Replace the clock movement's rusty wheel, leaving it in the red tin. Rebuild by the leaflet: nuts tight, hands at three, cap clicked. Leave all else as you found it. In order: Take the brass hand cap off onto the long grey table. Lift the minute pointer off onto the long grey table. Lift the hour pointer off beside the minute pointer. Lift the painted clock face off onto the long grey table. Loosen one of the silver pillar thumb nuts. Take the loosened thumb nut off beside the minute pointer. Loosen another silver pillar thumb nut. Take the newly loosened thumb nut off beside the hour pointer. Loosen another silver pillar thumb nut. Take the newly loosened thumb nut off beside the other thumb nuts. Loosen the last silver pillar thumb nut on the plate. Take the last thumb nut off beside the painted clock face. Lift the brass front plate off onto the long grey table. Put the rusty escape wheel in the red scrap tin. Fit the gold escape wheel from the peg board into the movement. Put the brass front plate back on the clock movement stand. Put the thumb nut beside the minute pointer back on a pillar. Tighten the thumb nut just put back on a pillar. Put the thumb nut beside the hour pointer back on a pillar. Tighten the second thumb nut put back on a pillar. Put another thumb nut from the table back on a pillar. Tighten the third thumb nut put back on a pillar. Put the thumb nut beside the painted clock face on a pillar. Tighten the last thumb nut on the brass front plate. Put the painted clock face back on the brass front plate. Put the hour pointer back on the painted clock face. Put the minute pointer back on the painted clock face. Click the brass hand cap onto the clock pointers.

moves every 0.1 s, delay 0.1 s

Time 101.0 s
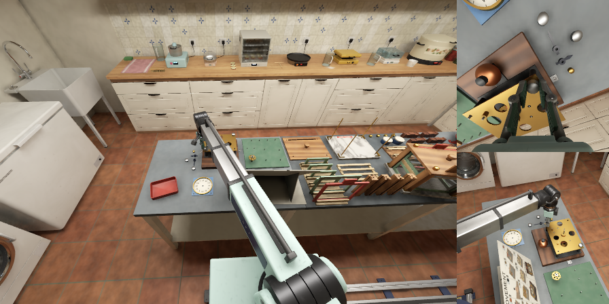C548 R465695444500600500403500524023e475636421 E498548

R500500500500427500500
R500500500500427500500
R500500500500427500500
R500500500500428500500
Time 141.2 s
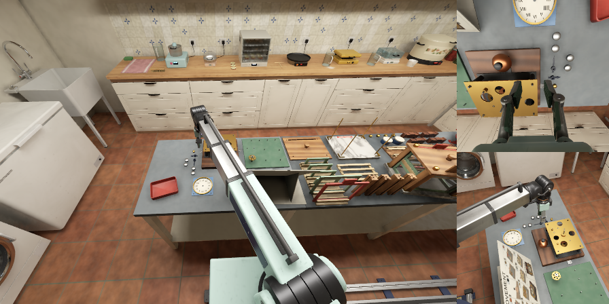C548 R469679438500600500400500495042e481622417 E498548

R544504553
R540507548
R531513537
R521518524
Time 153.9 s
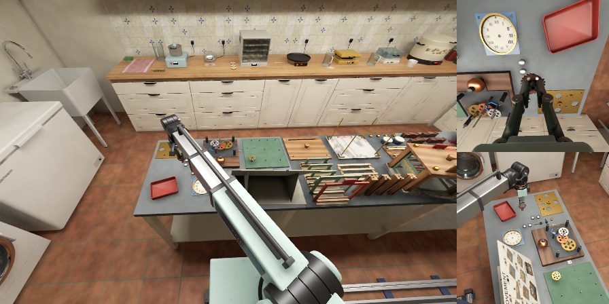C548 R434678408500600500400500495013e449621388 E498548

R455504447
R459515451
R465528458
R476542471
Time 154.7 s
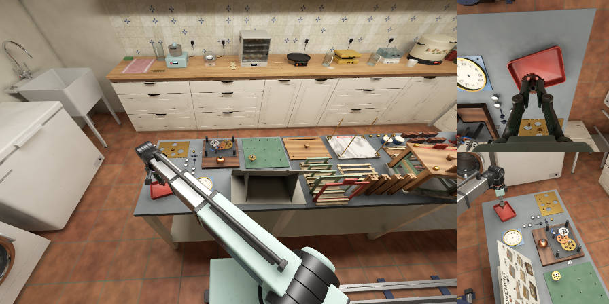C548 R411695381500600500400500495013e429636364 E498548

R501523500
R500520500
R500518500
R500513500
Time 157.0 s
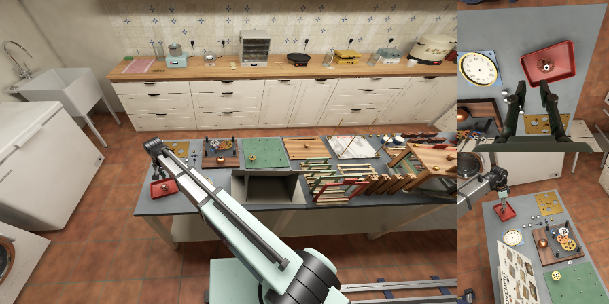C548 R423688386500600500400500495026e438631367 E498548

R565496527
R566499527
R566500528
R566500528
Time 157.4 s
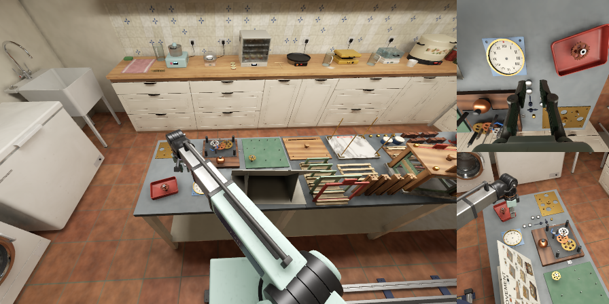C548 R449687397499600499400499495026e463629376 E498548

R566500528
R566500527
R566500527
R566500527
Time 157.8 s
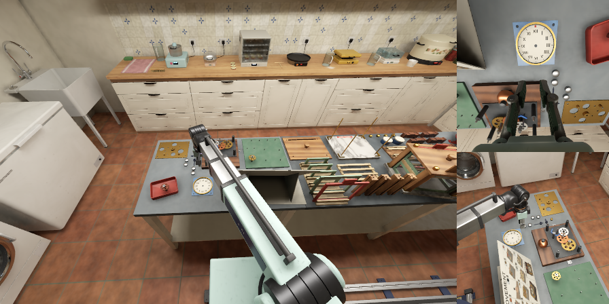C548 R472687406499600499400499495026e484629384 E498548

R566500527
R566500527
R566500528
R566500528
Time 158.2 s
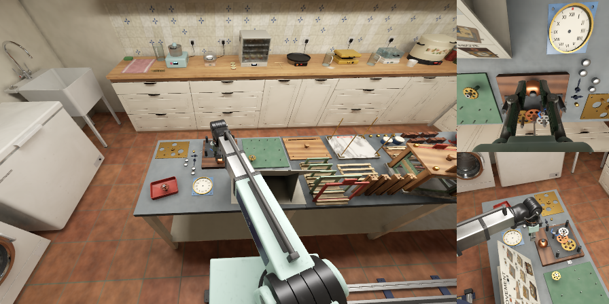C548 R493687415499600499400499495026e499629390 E498548

R566500528
R566500527
R566501527
R565504527
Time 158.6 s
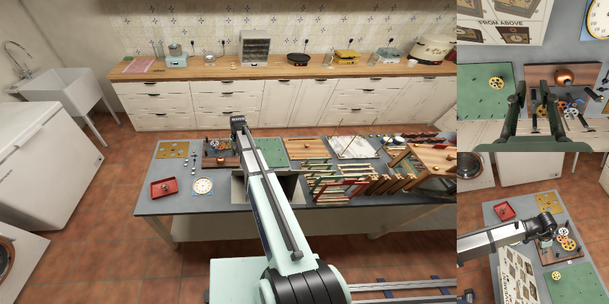C548 R517687425499600499400499495026e519629399 E498548

R561510525
R554517523
R538522516
R523523509
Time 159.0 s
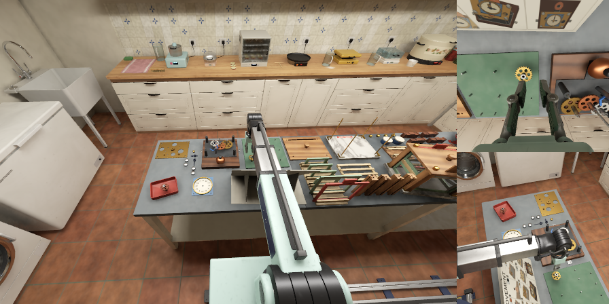C548 R539692434499600499400499495026e540633410 E498548

R509517504
R503508501
hold
hold
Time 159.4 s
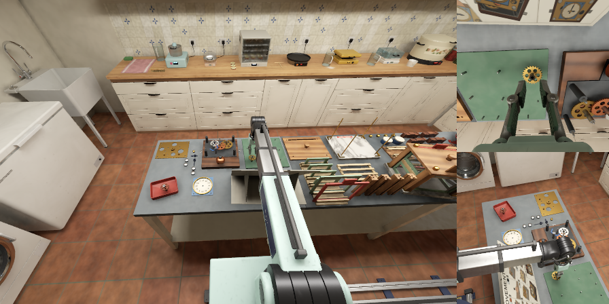C548 R542696435500600500400500495026e542637410 E498548

hold
R500500500
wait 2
R501509500
R501518499
R501524499
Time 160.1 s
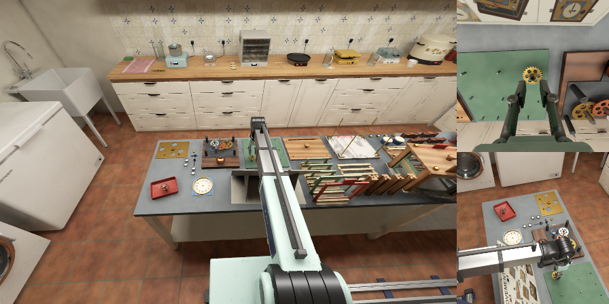C548 R542699435500600500400500495026e542639410 E498548

R500522500
R500516500501500500500
R500510500
hold
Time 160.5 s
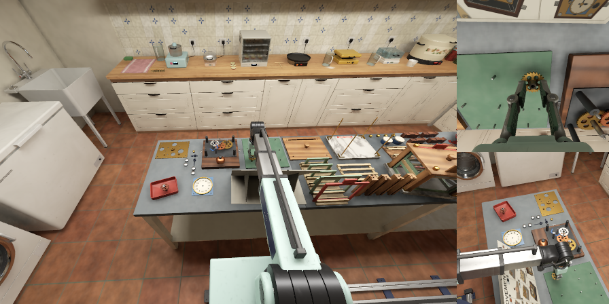C548 R542705435500600500400500495026e542645410 E498548

hold
hold
R500500500500500500474
hold
hold
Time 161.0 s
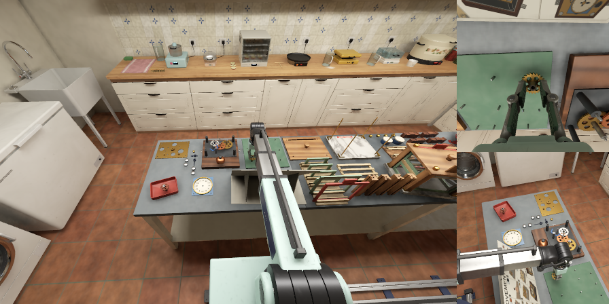C548 R542706435500600500400500495026e542645410 E498548

hold
hold
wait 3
R500489500
R500475500
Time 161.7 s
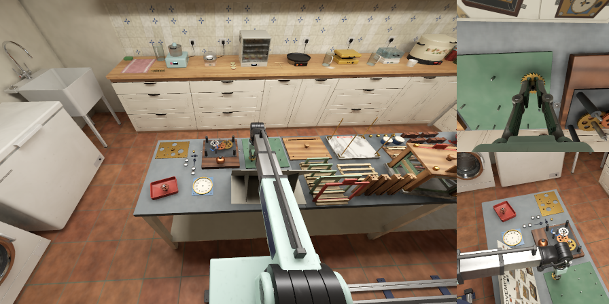C548 R542705435500600500400500495013e542644410 E498548

R499456500
R496443501
R487436504
R475437508
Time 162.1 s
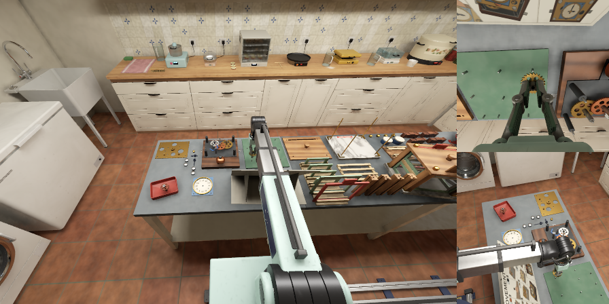C548 R541690435500600501400500495013e541629410 E498548

R458449514
R444464518
R434481521
R430492522
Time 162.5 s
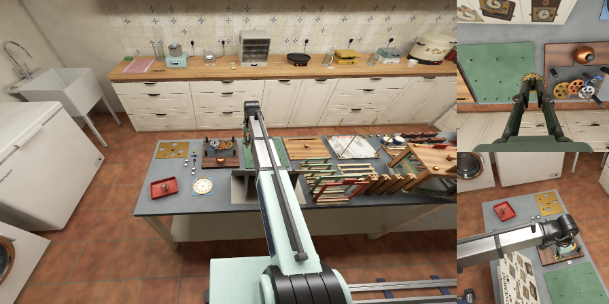C548 R526673440500600500400500495013e525616416 E498548

R429498523
R429500524
R429502523
R430506523
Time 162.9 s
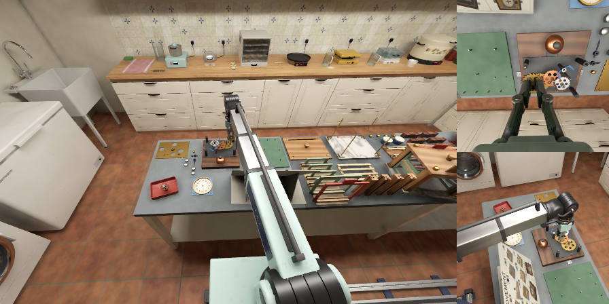C548 R501672448500600500400500495013e503616425 E498548

R435515521
R445525518
R463530511
R480529506
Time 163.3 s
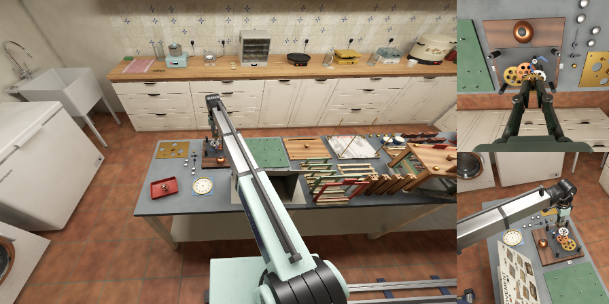C548 R479678456501600500400501495013e485622432 E498548

R492519502
hold
hold
R500500500
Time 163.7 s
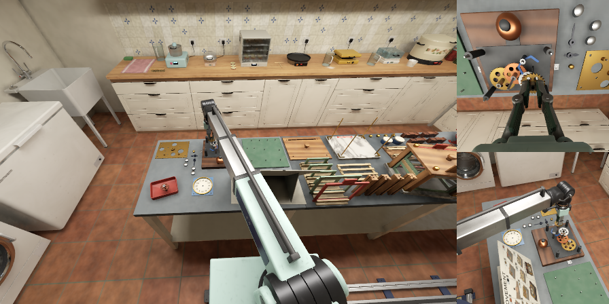C548 R475684456500600500400500495013e483627433 E498548

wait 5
R500503500
R500506500
R500508500
R500508500
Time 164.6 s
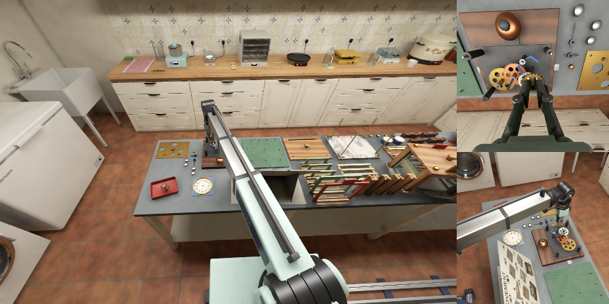C548 R475685457500600500400500495013e483628433 E498548

R501506500
hold
hold
hold
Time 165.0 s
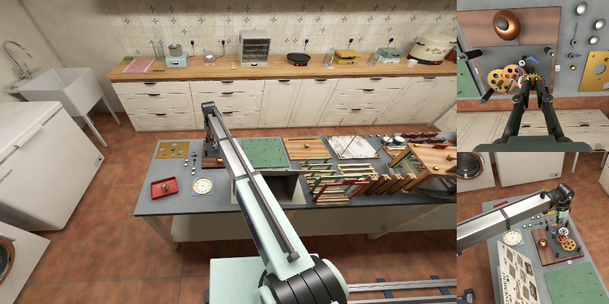C548 R475687457500600500400500495013e484630433 E498548

R500507499
R500514500
R499519500
R500520500
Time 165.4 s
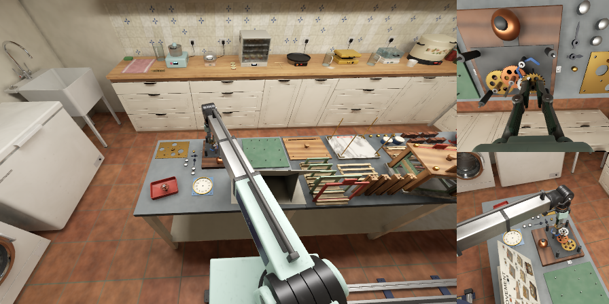C548 R475691457500600500400500495013e484633433 E498548

R500520500
R500519500
R500517500
R500514500
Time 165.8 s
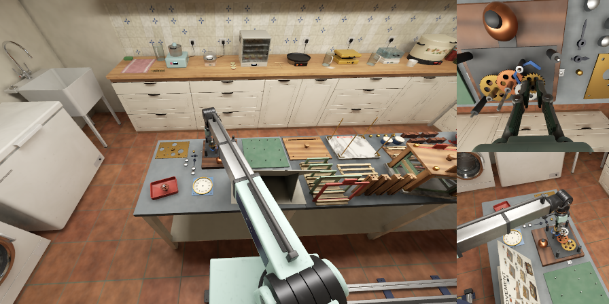C548 R475698457500600500400500495013e483639433 E498548

R500509500
hold
hold
R500501500500500500513
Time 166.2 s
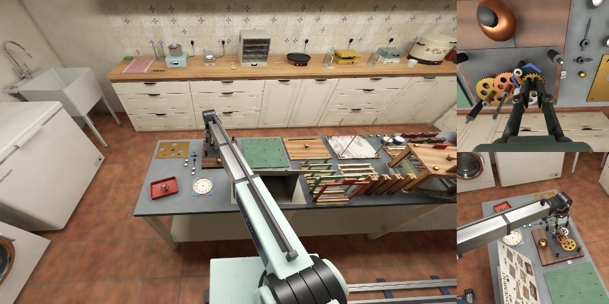C548 R475701457500600500400500495013e483641433 E498548

hold
hold
hold
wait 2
R500488500
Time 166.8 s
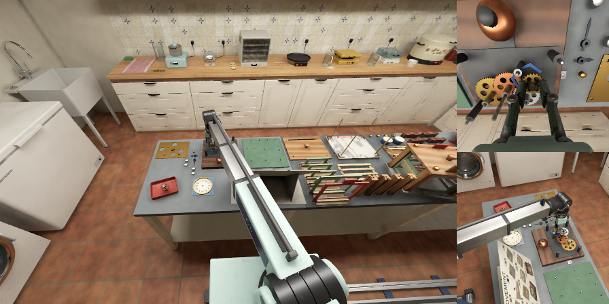C548 R475701457500600500400500495026e483641433 E498548

R499477500500500500516
R493469500
R484469501
R466475504
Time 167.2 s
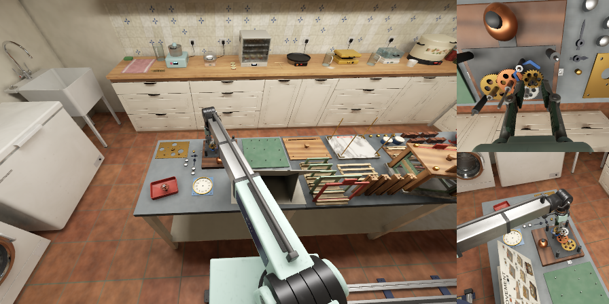C548 R474693457500600501400500495042e481633433 E498548

R448482505
R434490507
R428495507
R427499508
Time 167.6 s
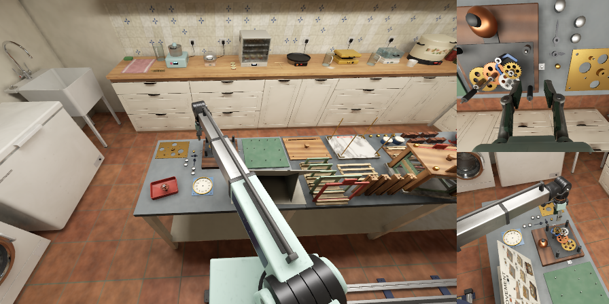C548 R456687459500600501400500495042e463629436 E498548

R426500508
R426501507
R426502507
R428511507
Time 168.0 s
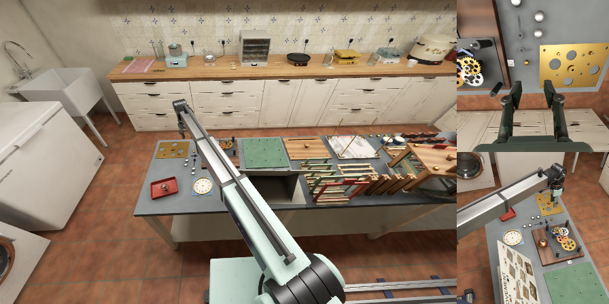C548 R429687461500600500400500495042e438629440 E498548

R433522507
R446537505
R461546504
R478545502
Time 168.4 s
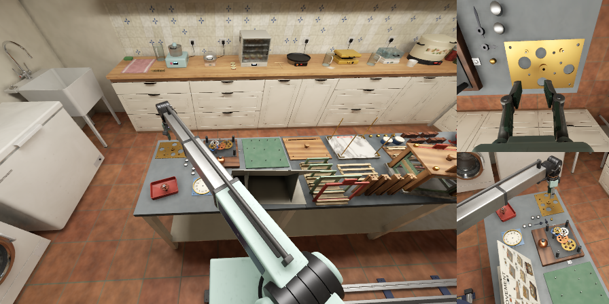C548 R409694463501600500400501496042e422635442 E498548

R489537501
R496521500
hold
R500502500
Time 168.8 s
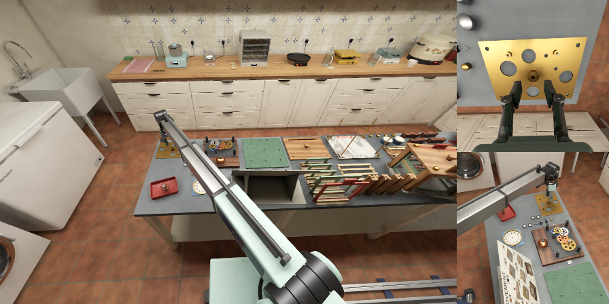C548 R403708464500600500400500495042e417648443 E498548

hold
hold
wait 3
R500508500
R500517500
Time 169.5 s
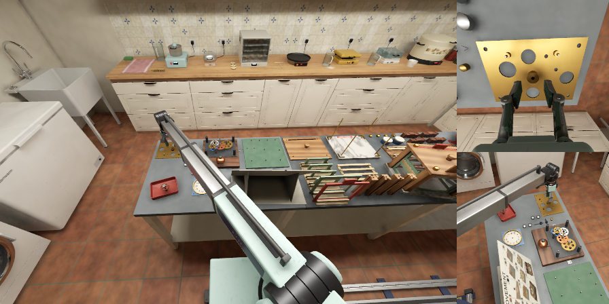C548 R403708464500600500400500495042e417648443 E498548

R500524500
R500524500
R500517500
R500509500
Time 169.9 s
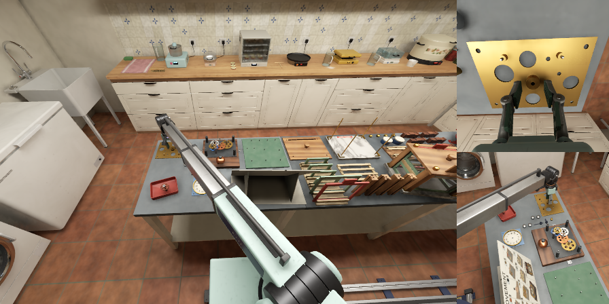C548 R403716464500600500400500495042e417656443 E498548

R500504500
hold
R500501500500500500460
R500500500500500500460
